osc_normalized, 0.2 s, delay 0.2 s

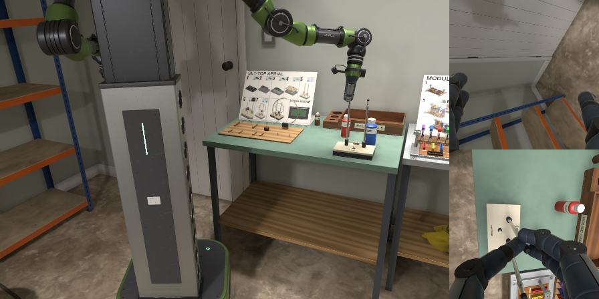R 183 -778 985, 27 1 -96, 92 -31 26, 0, tips 0 -7 144, 12 2 144, -12 10 147. L 315 221 1081, 87 0 -50, -50 0 -87, 126, tips 0 75 145, 12 -74 147, -12 -74 147. Base. Camera -1282 -335 1367, 93 6 -37, 4 -100 -6

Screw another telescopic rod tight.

[0.015, -0.007, 0.000, -0.008, 0.003, -0.672, 0.99, 0.000, 0.000, 0.000, 0.000, 0.000, 0.000, 0.000, 0.000, 0.000, 0.000, 0.000, 0.000, 0.000, 0.000, 0.000, -1.00, 0.000, 0.000, 0.000, 0.000, 0.000, 0.000, 0.000, 0.000, 0.000, 0.000, 0.000, 0.000]
